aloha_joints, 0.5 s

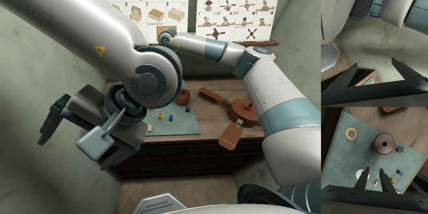R joints 91 29 -84 86 -90 97 138, 672 -159 132, -1 -1 -100, -99 -16 1, 38. L joints 130 4 -96 136 -40 102 -79, 277 147 290, 2 71 -70, 30 67 68, 128. Torso joints 712. Base. Camera 134 -17 557, 67 -13 -73, -19 -98 0
[2.270, 0.069, -1.675, 2.366, -0.694, 1.772, -1.383, 1.00, 1.584, 0.506, -1.466, 1.503, -1.567, 1.693, 2.408, 0.30, 0.712, 0.000, 0.000, 0.000]

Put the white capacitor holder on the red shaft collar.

[2.271, 0.067, -1.674, 2.366, -0.692, 1.771, -1.382, 1.00, 1.506, 0.273, -1.501, 1.233, -1.648, 1.599, 2.628, 0.30, 0.712, 0.000, 0.000, 0.000]
